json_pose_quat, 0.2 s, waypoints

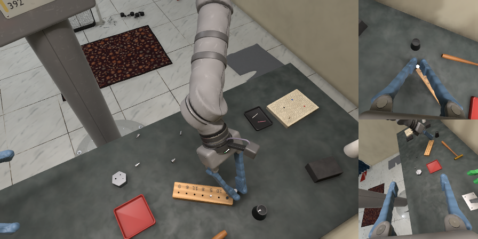R 515 -259 218, 14 77 -62, 92 -34 -21, 124. L 761 133 42, 57 -1 -82, 0 -100 1, 9. Camera 848 -91 667, -46 33 -82, 63 78 -4
{"right": {"position": [0.515, -0.259, 0.218], "rotation": [0.320, -0.764, -0.477, -0.294], "gripper": 0.124}, "left": {"position": [0.761, 0.133, 0.042], "rotation": [0.006, 0.955, 0.001, 0.297], "gripper": 0.009}}

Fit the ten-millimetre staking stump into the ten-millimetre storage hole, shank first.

{"left": {"position": [0.760, 0.129, 0.051], "rotation": [0.009, 0.957, -0.002, 0.291], "gripper": 0.008}}
